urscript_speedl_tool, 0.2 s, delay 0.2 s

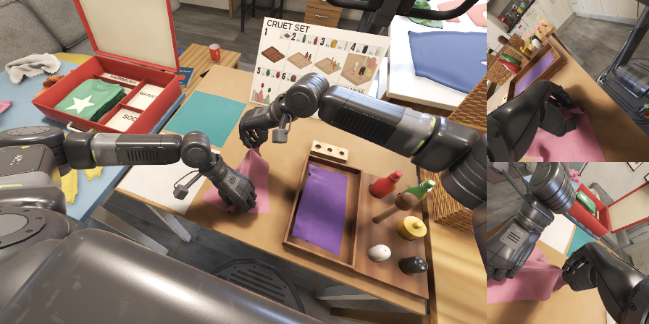R 21 473 369, 0 100 0, -91 0 42, 0, tips 15 44 122, 20 57 125, 4 54 125, -12 50 121, -28 53 109. L -31 591 237, -1 100 0, -90 -1 44, 34, tips 15 -23 124, 21 -71 125, 4 -72 125, -13 -71 122, -27 -73 110. Base. Head 20 54. Camera 608, -1 84 55, 100 1 0

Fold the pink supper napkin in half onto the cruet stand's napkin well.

speedl(in_tool([0.000, 0.000, 0.000, 0.00, 0.00, 0.00]), a=5) # right
rq_move(255) # right
set_thumb([0.000, 0.000, 0.000]) # right
set_index([0.000, 0.000, 0.000]) # right
set_middle([0.000, 0.000, 0.000]) # right
set_ring([0.000, 0.000, 0.000]) # right
set_little([0.000, 0.000, 0.000]) # right
speedl(in_tool([-0.011, -0.002, -0.001, 0.00, 0.00, 0.00]), a=5) # left
rq_move(243) # left
set_thumb([0.004, -0.015, -0.001]) # left
set_index([0.000, 0.006, 0.000]) # left
set_middle([0.000, 0.008, -0.002]) # left
set_ring([0.000, 0.013, 0.000]) # left
set_little([-0.001, 0.009, 0.000]) # left
set_base([0.000, 0.000, 0.00])
set_head([0.00, 0.00])
